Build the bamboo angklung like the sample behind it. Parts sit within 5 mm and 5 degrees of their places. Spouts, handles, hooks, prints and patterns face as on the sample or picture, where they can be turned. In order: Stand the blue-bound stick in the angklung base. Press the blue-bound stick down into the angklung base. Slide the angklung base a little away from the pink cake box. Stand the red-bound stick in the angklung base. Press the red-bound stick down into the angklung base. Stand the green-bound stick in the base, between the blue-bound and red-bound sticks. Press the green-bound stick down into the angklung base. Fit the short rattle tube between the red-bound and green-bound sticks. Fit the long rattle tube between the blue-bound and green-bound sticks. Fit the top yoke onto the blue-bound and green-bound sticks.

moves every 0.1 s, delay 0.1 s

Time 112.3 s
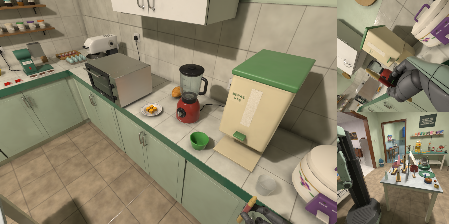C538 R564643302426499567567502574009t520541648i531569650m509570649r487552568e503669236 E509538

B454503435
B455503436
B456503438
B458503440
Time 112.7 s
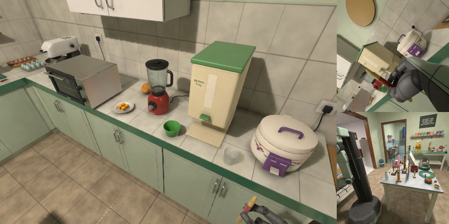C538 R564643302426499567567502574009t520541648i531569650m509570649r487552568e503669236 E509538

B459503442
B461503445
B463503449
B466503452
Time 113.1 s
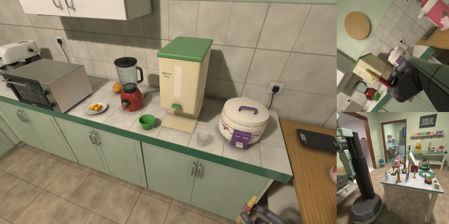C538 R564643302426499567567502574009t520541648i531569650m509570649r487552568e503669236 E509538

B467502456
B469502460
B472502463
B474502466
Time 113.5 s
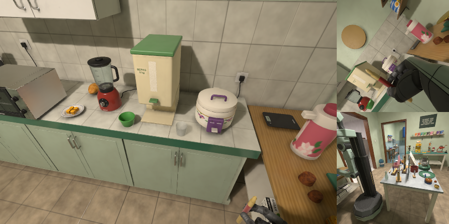C538 R564642302426499567567502574009t520541648i531569650m509570649r487552568e503669237 E509538

B476501472
B479501476
Rt503523492i498488496m498488495 B482501478
R499500501 B485501480
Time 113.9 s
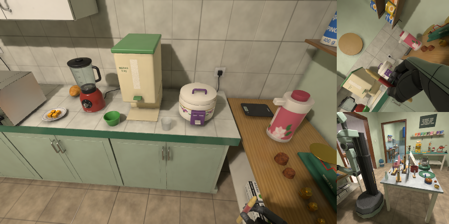C538 R564642302426499567567502574009t520541648i531569650m509570649r487552568e503669237 E509538

B487501484
B490501487
B493501490
R500500501m499490495 B496501493
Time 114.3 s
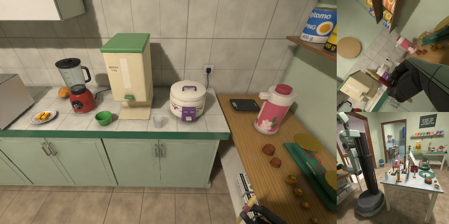C538 R564642302426499567567502574009t520541648i531569650m508569650r487552568e502669238 E509538

hold
hold
hold
hold
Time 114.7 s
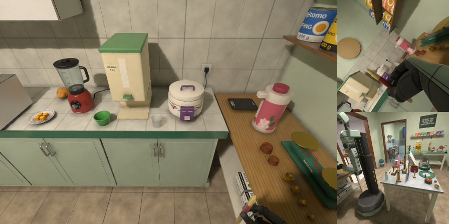C538 R564642302426499567567502574009t520541648i531569650m508569650r487552568e502669238 E509538

hold
hold
hold
B500500500
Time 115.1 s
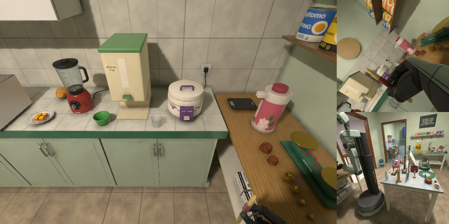C538 R564642302426499567567502574009t520541648i531569650m508569650r487552568e502669238 E509538

B497500500
B491500501
B485500503
B479500506
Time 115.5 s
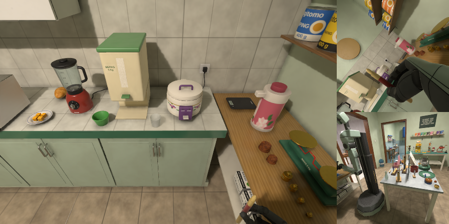C538 R564643302426499567567502574009t520541648i531569650m508569650r487552568e502669236 E509538

B473500507
B467499509
B462499510
B457499509
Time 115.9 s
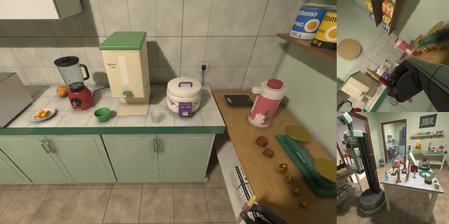C538 R564643302426499567567502574009t520541648i531569650m508569650r487552568e502669235 E509538

B453499508
B449498508
Rt502523491i498487495 B445498508
B442498505
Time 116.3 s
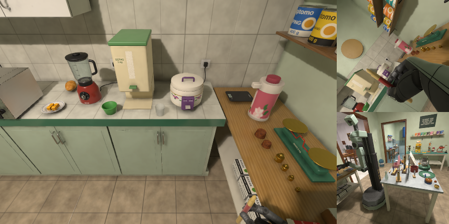C538 R564643302426499567567502574009t520541648i531569650m508569650r487552568e502669235 E509538

B440498503
B438498503
B436498502
B436498500
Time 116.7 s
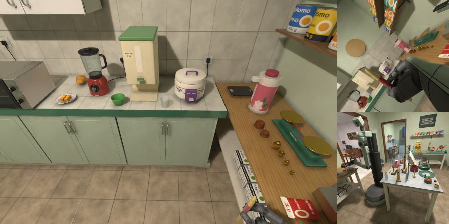C538 R564642302426499567567502574009t519541648i531569650m508570650r487552568e502669234 E509538

B436499499
B436499499
B437499500
B439499500
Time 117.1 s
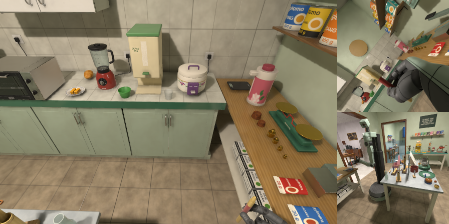C538 R564642302426499567567502574009t519541648i531569650m508570650r487552568e502669235 E509538

B442499500
B445499500
B448499500
B451499500
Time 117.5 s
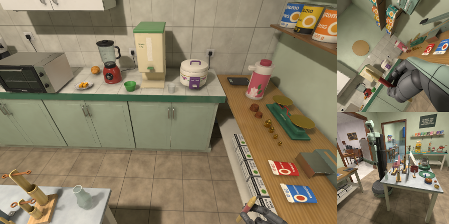C538 R564642302426499567567502574009t519541648i531569650m508570650r487552568e502669235 E509538

B456499500
B461499499
B466500499
B472500498
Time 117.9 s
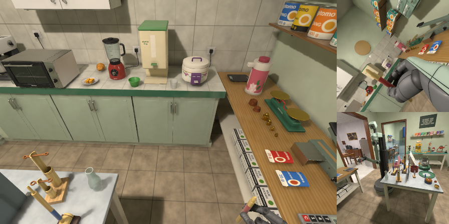C538 R564642302426499567567502574009t519541648i531569650m508570650r487552568e502669237 E509538

B478500499
B483500499
B489500499
hold
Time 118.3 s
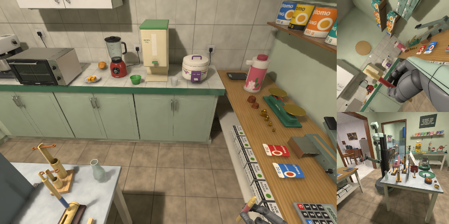C538 R564642302426499567567502574009t519541648i531569650m508570650r487552568e502669238 E509538

B500500499
B500500498
B500500498
B500500500
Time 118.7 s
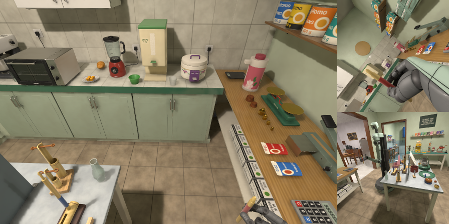C538 R564643302426499567567502574009t519541648i531569650m508570650r487552568e502669238 E509538

B500500505
B500500510
B500500515
B500500519
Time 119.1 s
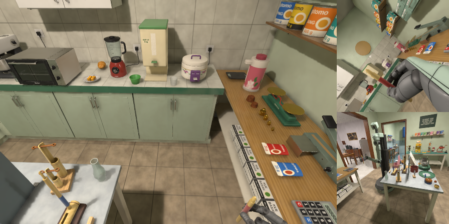C538 R564642302426499567567502574009t519541648i531569650m508570650r487552568e502669238 E509538

B500500523
B500500527
B500500531
B500500534
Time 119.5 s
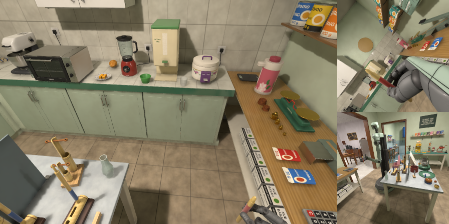C538 R564642302426499567567502574009t519541648i531569650m508570650r487552568e502669238 E509538

R499500500 B500500538
B500500542
B500500546
R500500501 B500500549
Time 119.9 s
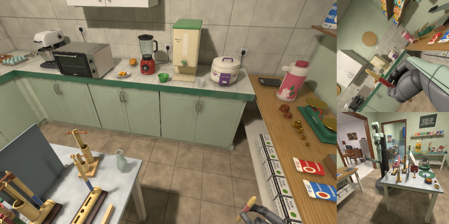C538 R563642302426499567567502574009t519541648i531569650m508570650r487552568e502669238 E509538

B500500552
B500500555
B501500558
B501500560
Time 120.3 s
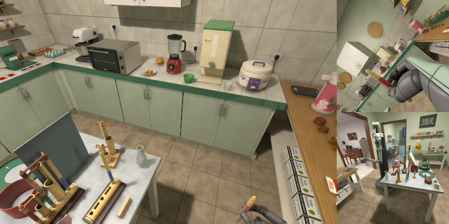C538 R563643302426499567567502574009t519541648i531569650m508570650r487552568e502669238 E509538

Rt503522492 B500499562
B500499565
B500500566
B500499567
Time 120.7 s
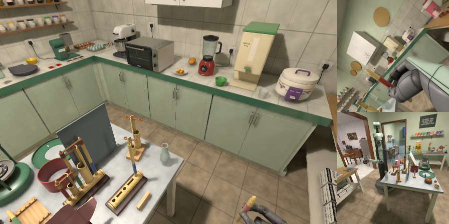C538 R563642302426499567567502574009t519541648i531569650m508570650r487552568e502669238 E509538

B500499569
B500499570
B500499570
B501499571
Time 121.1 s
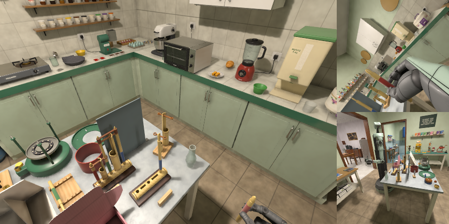C538 R563643302426499567567502574009t519541648i531569650m508570650r487552568e502669238 E509538

Ri497486494 B501499571
B500499571
B500499570
B501499568
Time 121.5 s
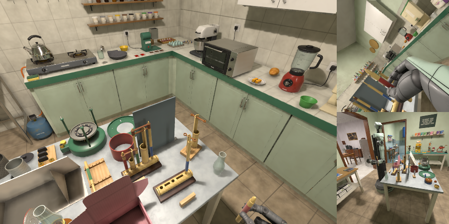C538 R563643302426499567567502574009t519541648i531568650m508569650r487552568e502669238 E509538

B501499568
B500499567
B500499565
B501499562
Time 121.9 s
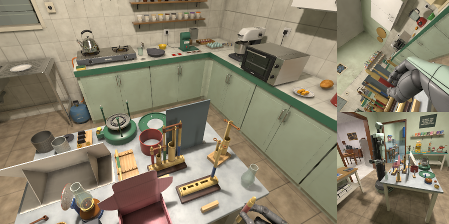C538 R563643302426499567567502574009t519541648i531568650m508569650r487552568e502669238 E509538

B501499561
B501499559
B501499556
B501499553
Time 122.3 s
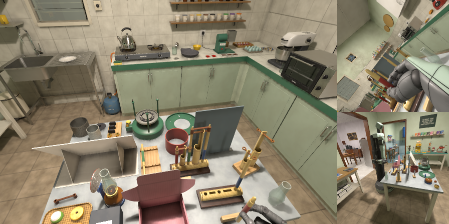C538 R563643302426499567567502574009t519541648i531568650m508569650r487552568e502669238 E509538

B500499550
B500499547
B501499543
B501499539
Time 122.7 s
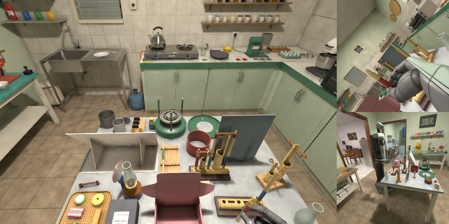C538 R563642302426499567567502574009t519541648i531568650m508569650r487552568e502669238 E509538

R500500500 B501499536
B500499532
B500499528
B501499523
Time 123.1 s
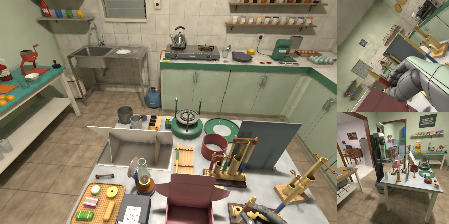C538 R563643302426499567567502574009t519541648i531568650m508569650r487552568e502669238 E509538

B501499519
B501499516
R501500499 B500499511
B500499506
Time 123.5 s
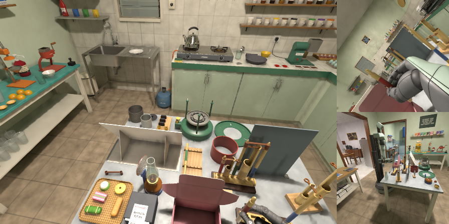C538 R563643302426499567567502574009t519541648i531568650m508569650r487552568e502669238 E509538

hold
hold
B500500500
E489504
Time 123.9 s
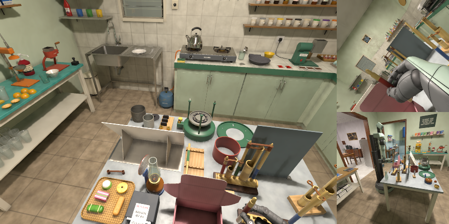C538 R564643302426499567567502574009t519541648i531568650m508569650r487552568e502669238 E509538

E463513
E430525
E399536
E379544
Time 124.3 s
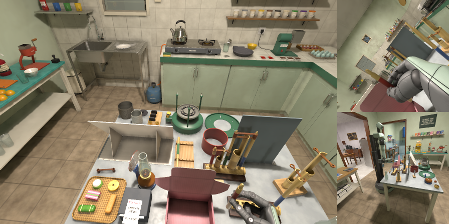C541 R549641313415499553553502585009t519541648i531568650m508569650r487552568e500667239 E498542

E374545
E386541
E413531
E448519
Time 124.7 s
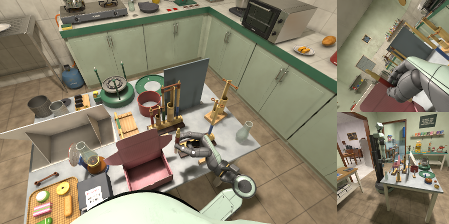C552 R499637329400499503503502600009t519541648i531568650m508569650r487552568e494663241 E468552

hold
hold
hold
hold
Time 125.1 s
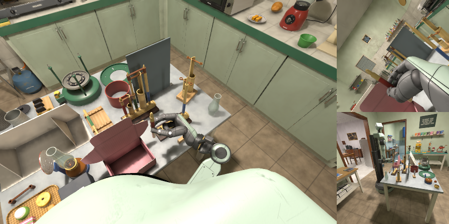C555 R486636329400499490490502600009t519541648i531568650m508569650r487552568e492662241 E461555

hold
hold
R501503505
R502507512
R504511522
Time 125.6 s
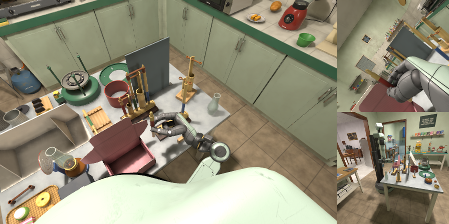C555 R487637331400499490490502599009t519541648i531568650m508569650r487552568e494662242 E461555

R506516530500501500500
R507519536500502500500
R507522538
R506525532
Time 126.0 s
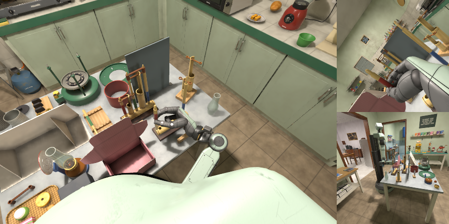C555 R489645346400498491491502600009t519541648i531568650m508569650r487552568e500661251 E461555

R505527523500502499500
R502524511
R501517503
R500508500
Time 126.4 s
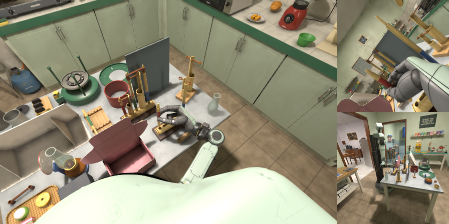C555 R491655352400499492492502600009t519541648i531568650m508569650r487552568e502660255 E461555

R500502500
hold
hold
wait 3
R500504499500500499500
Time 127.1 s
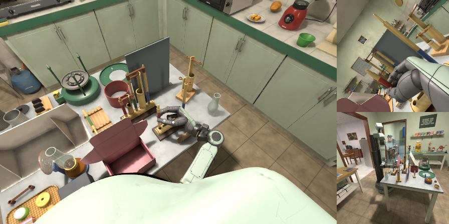C555 R491656352400499493493502600009t519541648i531568650m508569650r487552568e502660255 E461555

R500508498499499498500
R501508499
R501507500
R500507500
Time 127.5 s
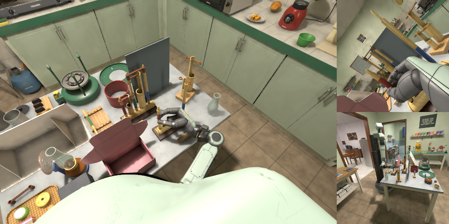C555 R491659352400501492492503600009t519541648i531568650m508569650r487552568e502660255 E461555

R500506500
R500505500
hold
R499504500
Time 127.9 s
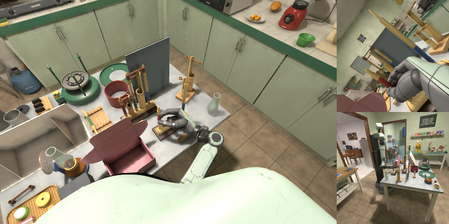C555 R491660352400501492492502600009t521541648i531568650m508569650r487552568e503660256 E461555

hold
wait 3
R499501500
R499500500t500517495i497489496m500492497
R499500500t500506499i499496499m500497499
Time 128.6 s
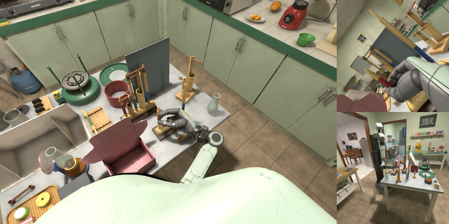C555 R491660352400501492492503600009t521541648i531568650m508569650r487552568e502660255 E461555

R500500500t501500500i500501500m500501500
Rt501500500
Rt501500500i500501500m500501500
Rt500500499i500501500m500501500
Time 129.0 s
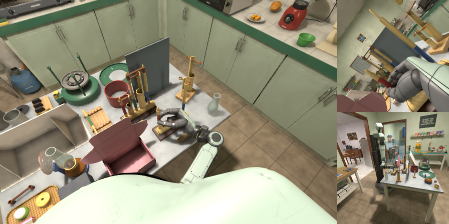C555 R491660352400501492492503600014t521538649i531571650m508571650r487552568e502660255 E461555

Rt500498500i500503500m500503500
Rt500496499i500504499m500504499
Ri500503500m500503500
Rt500499500i500503500m500502500r500498505
R501500500t499501500r500499506
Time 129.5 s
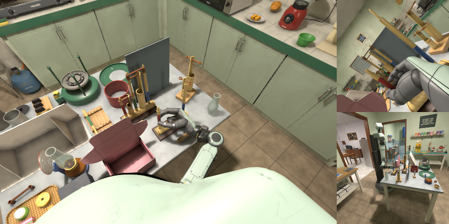C555 R491660352400501492492503600021t521535648i531575650m508575650r487551569e502660255 E461555

R507500500r500499506
R514499501t499498500i500503500m500503500r500499506
R521498502502500497500t499494500i500506500m500507500r500498505
R524497502504500494500t499491500i500509500m500509500r500498504
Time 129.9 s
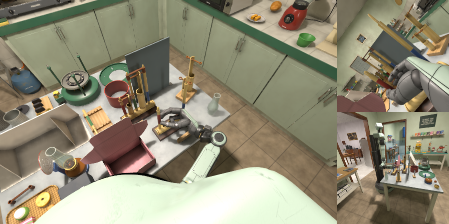C555 R497660352400503492492502600026t520533648i531578649m508579650r487549577e505660258 E461555

R515496501506499490500t500490500i500511500m500510500
R503494500508499486500t500489500i500511500m500511500
R498493499509499484500t500489500i500511500m500511500
R497493499509498484500t500489500i500511500m500511500
